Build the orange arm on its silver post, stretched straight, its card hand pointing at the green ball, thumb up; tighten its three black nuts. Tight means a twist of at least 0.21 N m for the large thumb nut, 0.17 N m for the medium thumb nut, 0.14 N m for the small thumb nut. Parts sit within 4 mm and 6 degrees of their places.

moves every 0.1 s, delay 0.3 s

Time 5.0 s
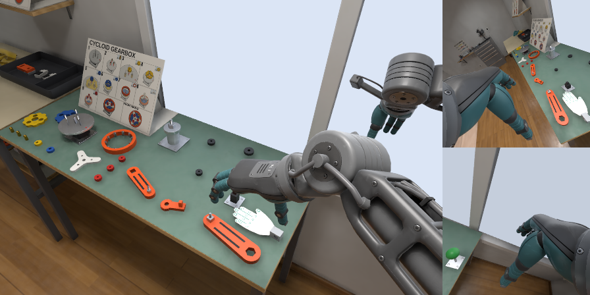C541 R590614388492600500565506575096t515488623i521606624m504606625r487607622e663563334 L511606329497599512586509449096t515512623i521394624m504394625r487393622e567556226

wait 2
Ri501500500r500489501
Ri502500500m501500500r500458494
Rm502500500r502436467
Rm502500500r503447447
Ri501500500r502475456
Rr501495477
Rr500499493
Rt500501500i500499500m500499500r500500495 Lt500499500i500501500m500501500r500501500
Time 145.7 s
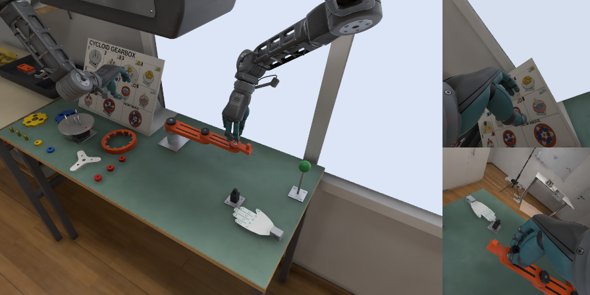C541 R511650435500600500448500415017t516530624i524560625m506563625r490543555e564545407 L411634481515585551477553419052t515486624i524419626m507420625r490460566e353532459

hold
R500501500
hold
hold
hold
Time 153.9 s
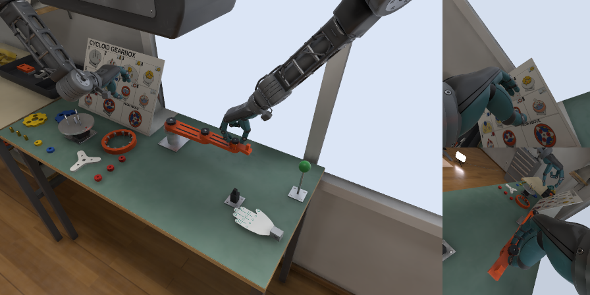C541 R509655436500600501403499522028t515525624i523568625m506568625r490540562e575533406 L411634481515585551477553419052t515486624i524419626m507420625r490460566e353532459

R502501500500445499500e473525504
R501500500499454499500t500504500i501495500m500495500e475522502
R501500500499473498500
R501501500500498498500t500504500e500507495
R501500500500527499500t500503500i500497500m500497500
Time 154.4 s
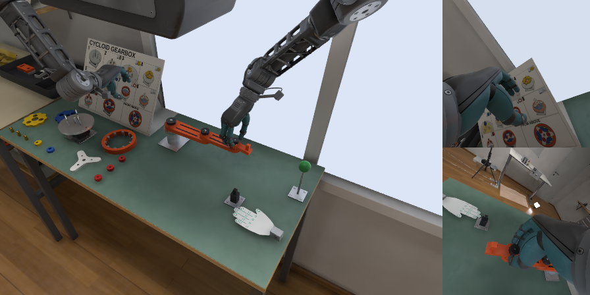C541 R510655435499600501428500430028t515525624i523568625m506569625r490540566e564541410 L411634481515585551477553419052t515486624i524419626m507420625r490460566e353532459

R501500499500547500500t500501500i499499500m500499500
R500500500500554500500t501507498i499496499m500497499r500500499
R499500500500555500500t502514496i499494498m500493497r500500497
R499500501500555501500t502516495i499493497m500492496
R499499500500548501500t502516496i499492498m500491497r500500497
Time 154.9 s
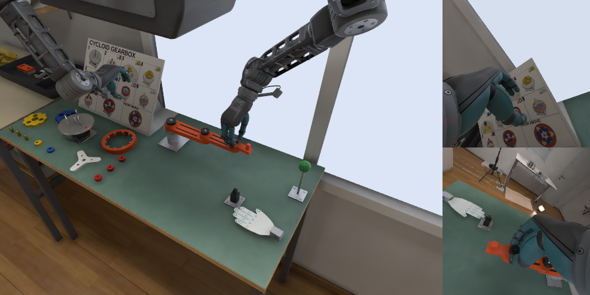C541 R510655435501600500420501440020t514528624i524563626m506564626r490540566e567545404 L411634481515585551477553419052t515486624i524419626m507420625r490460566e353532459

R499499500501533501500t502516495r500500497
R500499501501520501500
R499500501500515500500r500500497
R498500500500514500500
R498499501500514501500t502514496m499493497r500501497e488476534
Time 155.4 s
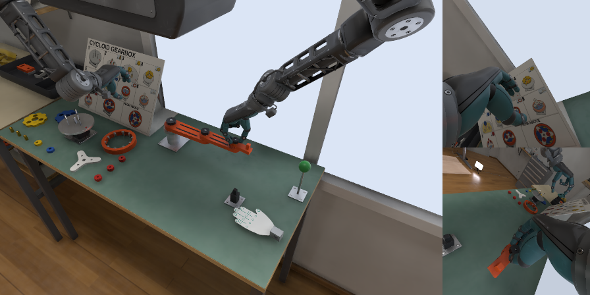C541 R510655435500600499402501521017t515530624i524562625m506563625r490540562e579541393 L411634481515585551477553419052t515486624i524419626m507420625r490460566e353532459

R499499500500515501500i499494498e488480528
R500500501500517500500t502514496i499495498r500501498e494491512
R500500501500527499500m500495497r500501498e500502499
R500500500500538499500m500495498e505511487
R499501500500546499500e509526469
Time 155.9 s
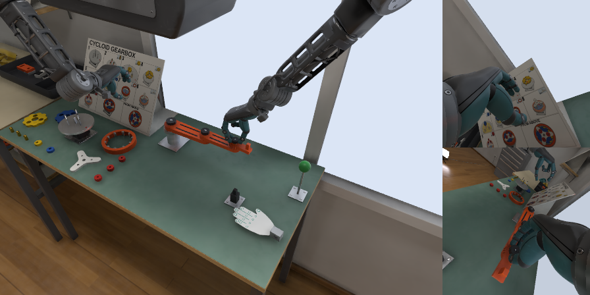C541 R509655435499600500411499546017t515529624i524561625m506562625r490541558e576532405 L411634481515585551477553419052t515486624i524419626m507420625r490460566e353532459

R498501500500551500500t502515495i498494498m500493497r500501500e509543449
R499500498500541500500t501507498i499497499m500497499e504542449
R500500498500523500500t501500500i500501500m500500499r500500501e500526466
R502500501500495499500t500497500i501502500m500502500r500499500e504508481
R501501501500468500500t500496500i500504500m500504500
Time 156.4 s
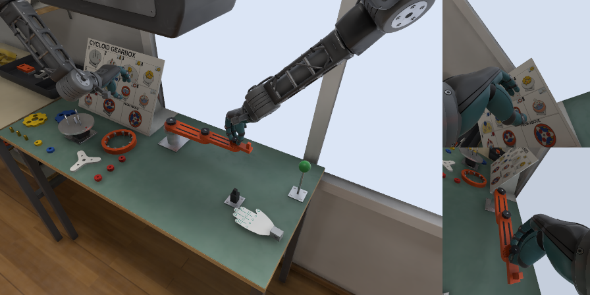C541 R509655436499600500462500592017t515530624i524561625m506563625r490542556e579541394 L411634481515585551477553419052t515486624i524419626m507420625r490460566e353532459

R500500500500451500500i500503500
R500499502501445501500
R500499501500444501500i500503500r500499504
R501500499499445500500m500501500r500499505
R501500500499445500500r500500507e476483539
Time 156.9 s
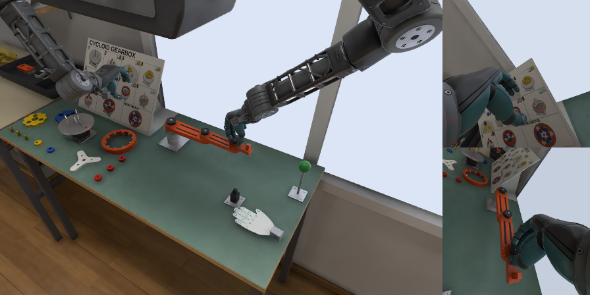C541 R509655435500600500444501583025t515526624i524565625m506566625r490542556e581543389 L411634481515585551477553419052t515486624i524419626m507420625r490460566e353532459

R500500500499445500500r500499506e477497525
R501500498499444500500e479510513
R501500498499444499500r500499503e478519507
R502501499499445499500e476524504
R502501500500445499500e473525503
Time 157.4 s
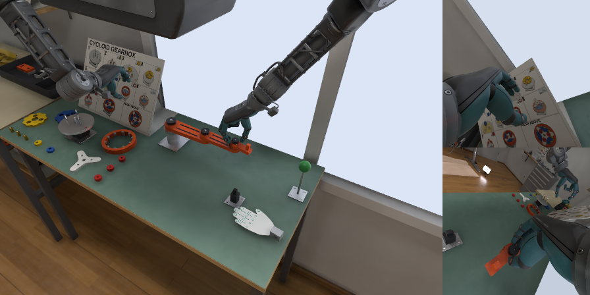C541 R509655436500600501400500499028t515525624i524568625m506568625r490541563e572533408 L411634481515585551477553419052t515486624i524419626m507420625r490460566e353532459

R502501500500459499500e477519503
R501500500499480499500
hold
R500500500500499499500
hold
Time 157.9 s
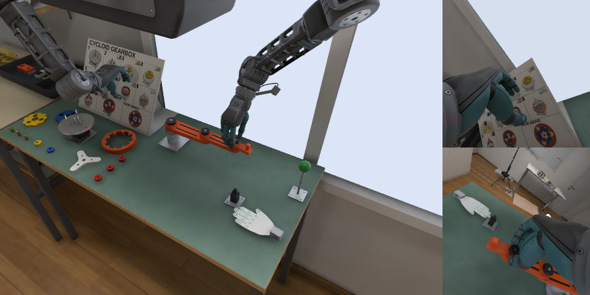C541 R510655435499600501441500419028t515525624i524568625m506568625r490540566e561543410 L411634481515585551477553419052t515486624i524419626m507420625r490460566e353532459

R500500500m500499500
R501500500500499500500t500504500i500496500m500495500
R500500499500497500500e500504497
R499501499500510500500i500496500m500495500e509506490
R499501499500533500500t500503500i500496500m500501500
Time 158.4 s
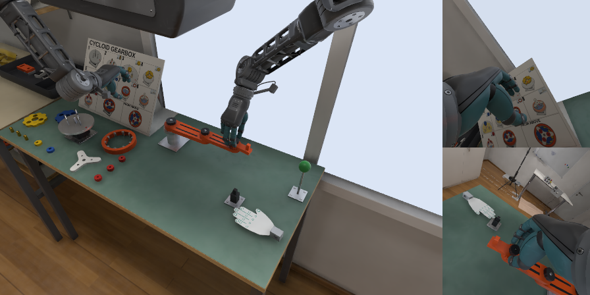C541 R510655435500600500445500417028t515525624i524568625m506568625r490540566e560543411 L411634481515585551477553419052t515486624i524419626m507420625r490460566e353532459

R500500499500549500500i499499500m500498499
R500499500500554500500t501508498i499497499m500496498r500501498
R499499501500555501500t503514496i499495498m500491497r500500497
R499499501500555501500t503515496
R499499500500546501500t502516496i499493498m500491497r500500497
